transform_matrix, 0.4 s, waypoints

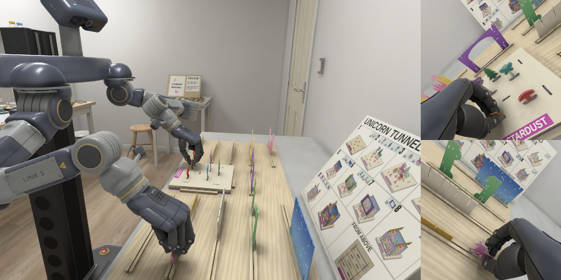R 481 -406 846, 6 0 -100, 100 -1 6, 5, tips 15 37 125, 24 57 126, 7 57 125, -10 40 66, -21 39 60. L 427 28 853, 8 5 -100, -100 -1 -8, 0, tips 15 -41 124, 24 -53 124, 6 -54 125, -10 -43 56, -22 -42 51. Base. Camera 605 -808 1197, -13 95 -29, 99 14 1
right matrix: 0.010 0.998 0.063 0.481 1.000 -0.010 0.002 -0.406 0.002 0.063 -0.998 0.846; gripper: 0.005; thumb: 0.015 0.037 0.125; index: 0.024 0.057 0.126; middle: 0.007 0.057 0.125; ring: -0.010 0.040 0.066; little: -0.021 0.039 0.060
left matrix: 0.015 -0.997 0.082 0.427 -0.999 -0.011 0.052 0.028 -0.051 -0.082 -0.995 0.853; gripper: 0.000; thumb: 0.015 -0.041 0.124; index: 0.024 -0.053 0.124; middle: 0.006 -0.054 0.125; ring: -0.010 -0.043 0.056; little: -0.022 -0.042 0.051
base: 0.000 0.000 0.000

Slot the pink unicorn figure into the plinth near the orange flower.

right matrix: 0.010 0.998 0.063 0.481 1.000 -0.010 0.002 -0.406 0.003 0.063 -0.998 0.846; gripper: 0.000; thumb: 0.015 0.043 0.123; index: 0.024 0.051 0.126; middle: 0.007 0.052 0.125
left matrix: 0.016 -0.997 0.081 0.428 -0.999 -0.011 0.052 0.028 -0.051 -0.082 -0.995 0.846; thumb: 0.017 -0.051 0.120; index: 0.023 -0.048 0.122; middle: 0.006 -0.050 0.123
